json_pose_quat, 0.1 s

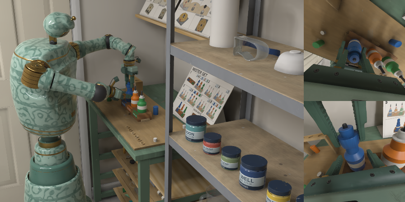R 403 289 87, 69 64 -34, 68 -73 0, 74. L 404 287 152, 0 -1 -100, 74 -67 0, 38. Base. Camera 886 -1887 873, -15 93 -35, 99 16 0
{"right": {"position": [0.403, 0.289, 0.087], "rotation": [0.209, -0.763, -0.300, -0.534], "gripper": 0.074}, "left": {"position": [0.404, 0.287, 0.152], "rotation": [0.002, 0.915, 0.404, -0.003], "gripper": 0.038}, "base": [0.000, 0.000, 0.000]}

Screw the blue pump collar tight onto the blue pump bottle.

{"left": {"position": [0.405, 0.287, 0.151], "gripper": 0.030}}
